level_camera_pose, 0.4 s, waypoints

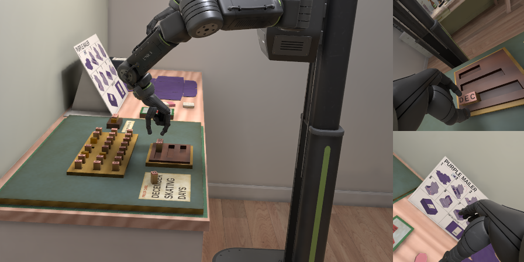R -126 243 2006, 0 100 0, -100 0 0, 81, tips 13 -10 103, 18 89 104, 3 90 105, -11 90 102, -24 88 86. L -94 459 1434, -11 99 -6, -93 -13 -34, 15, tips 12 -20 104, 13 -58 105, 5 -36 62, -9 -34 54, -18 -32 49. Base. Camera 1343, 2 30 95, 100 -6 0
R469561752500600500400500500081t500500500i500500500m500500500r500500500l500500500 L477615609489599494407487466015t500500500i500500500m500500500r500500500l500500500 B500500500

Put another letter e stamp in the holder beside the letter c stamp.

R469561751 L469614617490594466474465410015t500499500i500501500r501500501l500499501
